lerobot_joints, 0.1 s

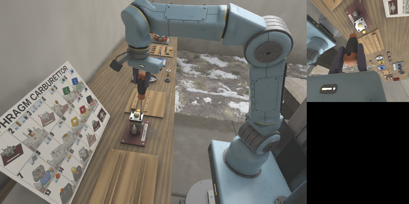R joints -28 20 -36 78 -20 103 68, 546 25 271, 0 0 -100, 95 -31 0, 31. Torso joints 432. Camera 451 539 579, 5 -80 -60, -99 -13 8
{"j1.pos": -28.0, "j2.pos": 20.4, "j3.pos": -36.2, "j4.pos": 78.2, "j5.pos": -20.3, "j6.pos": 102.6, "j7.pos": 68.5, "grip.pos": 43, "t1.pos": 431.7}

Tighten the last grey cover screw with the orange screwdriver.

{"j1.pos": -29.5, "j2.pos": 20.7, "j3.pos": -39.2, "j4.pos": 78.7, "j5.pos": -18.7, "j6.pos": 101.9, "j7.pos": 80.4, "grip.pos": 31, "t1.pos": 431.6}
